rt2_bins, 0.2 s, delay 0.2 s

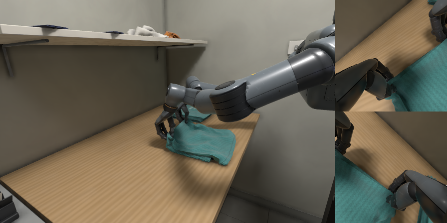R 635 -95 869, -29 0 -96, 96 0 -29, 2, tips 17 39 123, 24 58 125, 6 58 125, -13 52 121. L 635 99 867, -29 0 -96, -96 0 29, 3, tips 16 -37 123, 24 -56 125, 6 -57 124, -13 -52 121. Base. Camera 255 826 1251, 45 -84 -31, -89 -46 -3

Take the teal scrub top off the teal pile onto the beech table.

0 135 129 120 128 134 128 254 128 128 128 128 128 128 128 128 128 128 128 128 135 128 120 128 135 128 255 128 128 128 128 128 128 128 128 128 128 129 128 128 128 128
